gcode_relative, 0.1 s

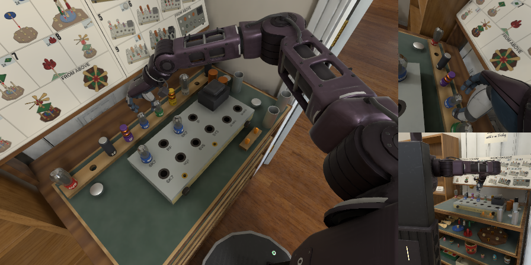R 546 -366 131, -1 1 -100, 96 27 -1, 40, tips 13 13 105, 20 65 106, 5 65 105, -9 34 55, -18 33 50. Base. Camera 255 -15 614, 17 -54 -83, -96 -29 -1

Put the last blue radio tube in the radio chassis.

G91 G1 X7.0 Y0.0 Z-2.8 A-0.1 B-0.1 C0.1 S39.5
